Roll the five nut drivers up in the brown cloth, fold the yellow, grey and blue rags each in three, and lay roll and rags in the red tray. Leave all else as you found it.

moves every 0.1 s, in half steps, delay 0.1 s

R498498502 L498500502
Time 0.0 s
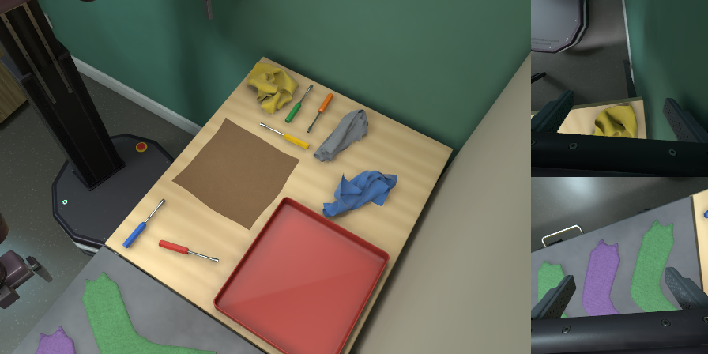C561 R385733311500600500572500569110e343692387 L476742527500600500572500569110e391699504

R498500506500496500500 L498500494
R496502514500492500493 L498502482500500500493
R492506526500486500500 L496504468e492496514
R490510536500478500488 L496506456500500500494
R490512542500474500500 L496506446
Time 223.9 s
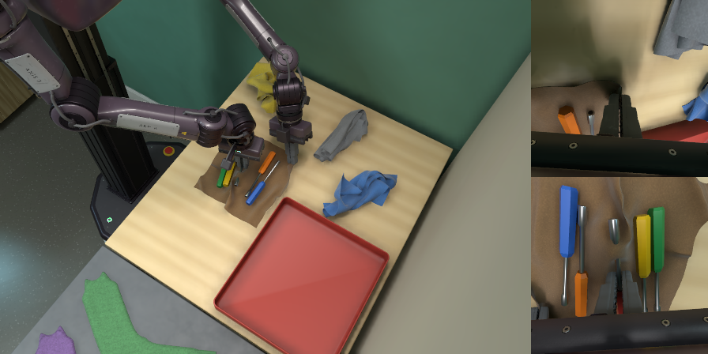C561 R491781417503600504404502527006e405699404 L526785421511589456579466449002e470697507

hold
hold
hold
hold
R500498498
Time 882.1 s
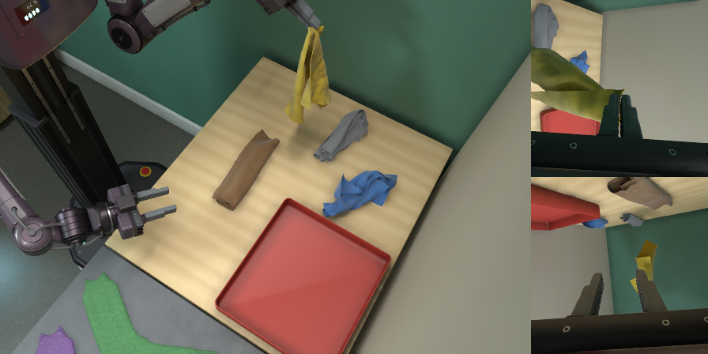C561 R452745372588524542457500590040e344699391 L532680443572561468553421468002e427699460

hold
L498498500500500500500
hold
hold
hold
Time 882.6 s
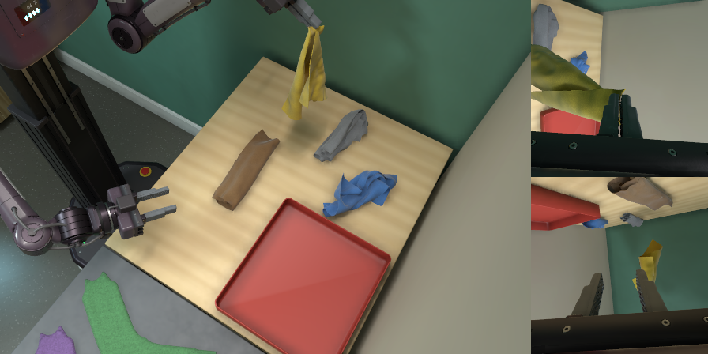C561 R452745372588524542457500590040e344699391 L532680443572561468553421468002e427699461

hold
hold
hold
hold
hold
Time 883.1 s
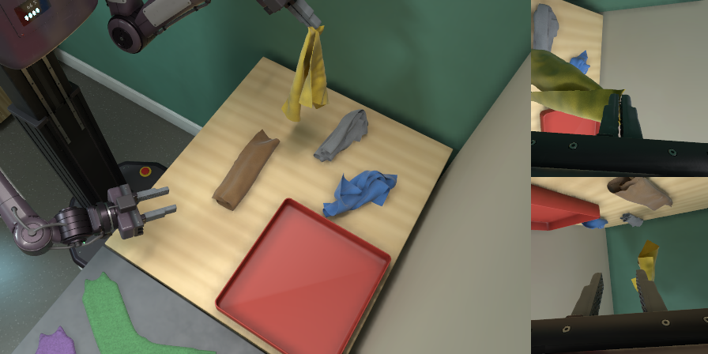C561 R452745372588524542457500590040e344699391 L532680443572561468553421468002e427699461

hold
hold
hold
hold
hold
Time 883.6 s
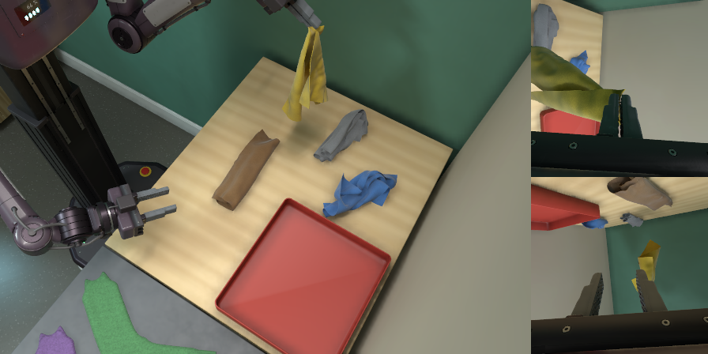C561 R452745372588524542457500590040e344699391 L532680443572561468553421468002e427699461

hold
hold
hold
hold
hold
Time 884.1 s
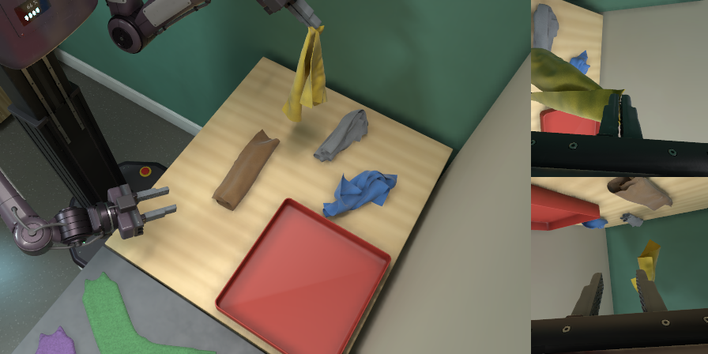C561 R452745372588524542457500590040e344699391 L532680443572561468553421468002e427699461

hold
hold
hold
hold
hold
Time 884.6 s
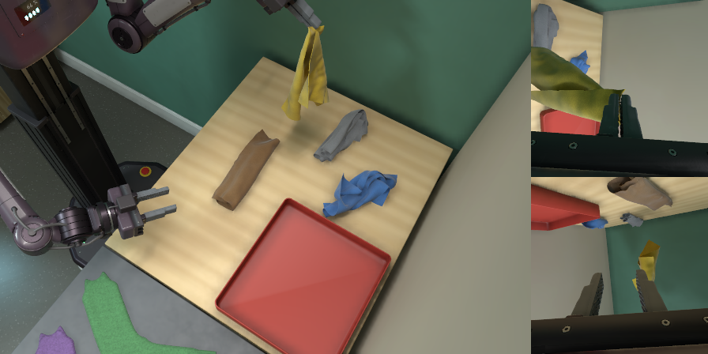C561 R452745372588524542457500590040e344699391 L532680443572561468553421468002e427699461

hold
hold
hold
hold
hold
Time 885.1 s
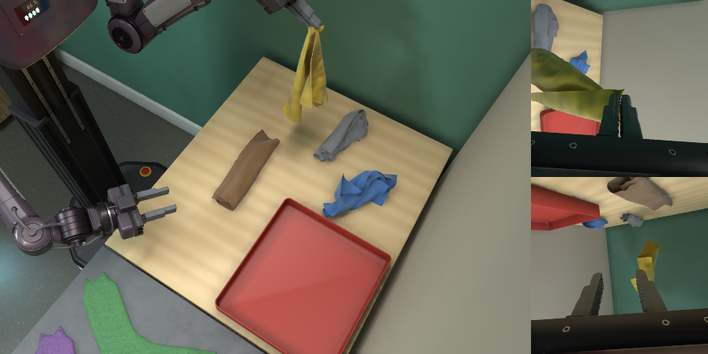C561 R452745372588524542457500590040e344699391 L532680443572561468553421468002e427699461

hold
hold
hold
hold
hold
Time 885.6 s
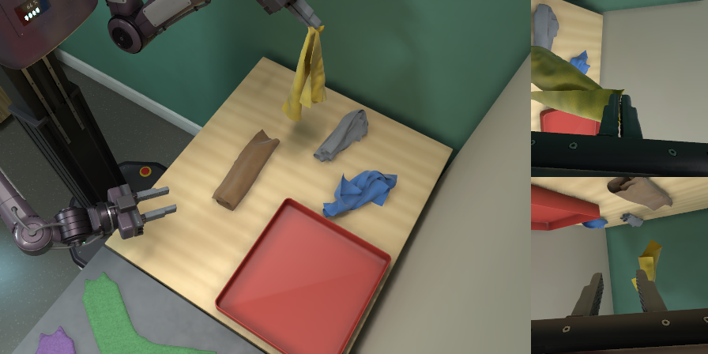C561 R452745372588524542457500590040e344699391 L532680443572561468553421468002e427699461

hold
hold
hold
hold
hold
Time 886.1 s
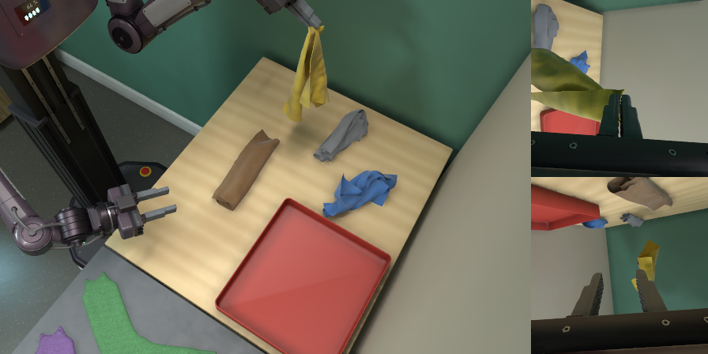C561 R452745372588524542457500590040e344699391 L532680443572561468553421468002e427699461

hold
hold
hold
hold
hold
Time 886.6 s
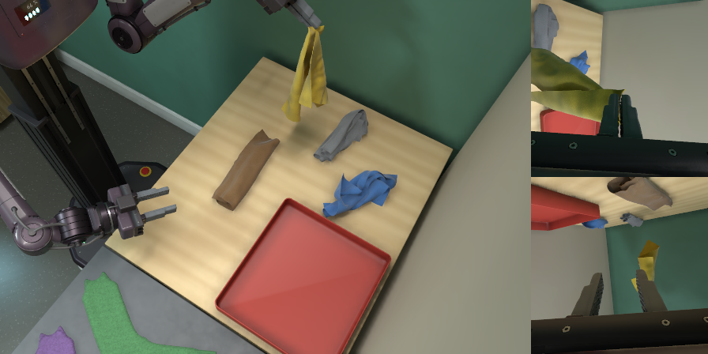C561 R452745372588524542457500590040e344699391 L532680443572561468553421468002e427699461

hold
hold
hold
hold
hold
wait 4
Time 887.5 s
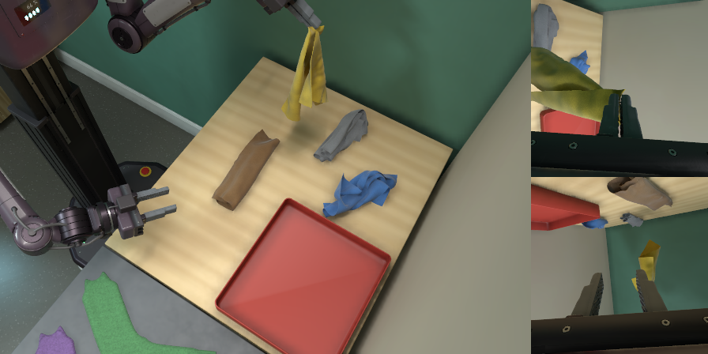C561 R452745372588524542457500590040e344699391 L532680443572561468553421468002e427699461

hold
hold
hold
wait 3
L498498502
L500494502
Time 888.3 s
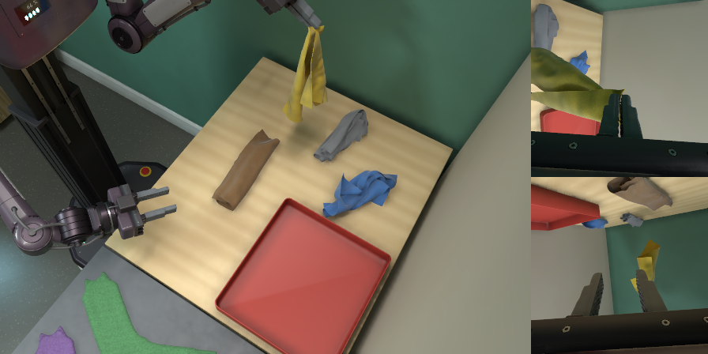C561 R452745372588524542457500590040e344699391 L532680443572561468553421468002e427699461

L502490502500500498500
L504488502502498498500
L506486502502498498500
L510482504502500498500e524502530
L512476500502500496500e528500532
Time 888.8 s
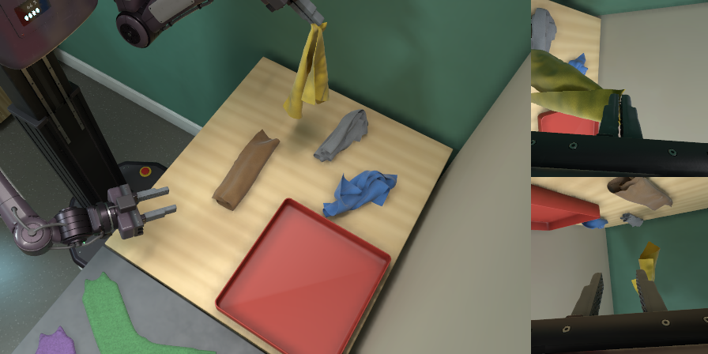C561 R452745372588524542457500590040e344699391 L534678443573561469552421467002e431700466

L514472498504498496500e536498542
L516466494504498496500e542494542
L516460488508500494500e550490544
L516454476510504492500e554486538
L514454464510508490500e546486520
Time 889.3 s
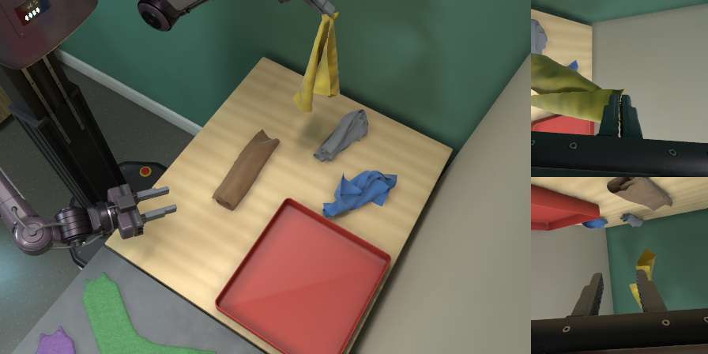C561 R452745372588524542457500590040e344699391 L538669441576560474549421463002e442699479

L506462458510510492500e526490500
L498474456508510492500e504498488
L490484458506512492500e492504478
L486492460506514492500e484508472
L486500462506514494500e480508474
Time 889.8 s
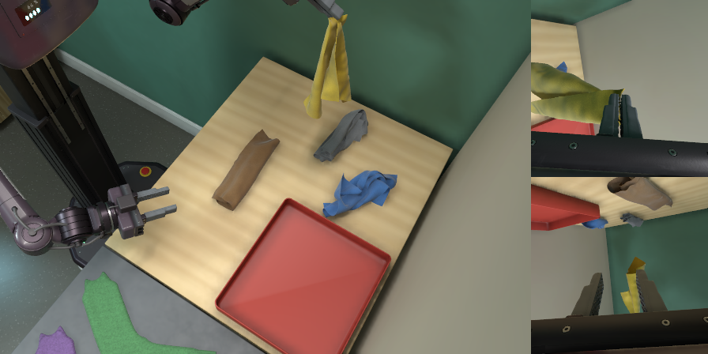C561 R452745372588524542457500590040e344699391 L540662430577557472540422452002e449697481

L486508464504514494500e478506478
L482512464504514494500e478506484
L478518464506516492500e480506494
L476526466506518492500e484504508
L472536466506518492500e490500534
